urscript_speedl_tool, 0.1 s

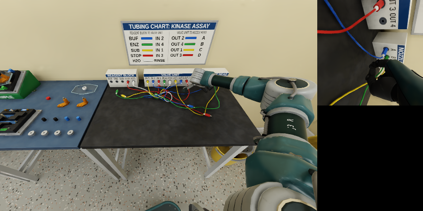R 335 486 571, 68 70 -20, 15 14 98, 0, tips 33 78 94, 29 110 122, 5 40 64, -10 37 59, -22 37 54. Base. Head -20 46. Camera 535, 0 72 69, 100 0 0

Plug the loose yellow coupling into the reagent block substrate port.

speedl(in_tool([-0.007, 0.011, 0.017, 0.00, 0.00, 0.00]), a=5)
rq_move(255)
set_thumb([0.000, 0.000, 0.000])
set_index([0.000, 0.000, 0.000])
set_middle([0.000, 0.000, 0.000])
set_ring([0.000, 0.000, 0.000])
set_little([0.000, 0.000, 0.000])
set_base([0.000, 0.000, 0.00])
set_head([0.00, 0.00])
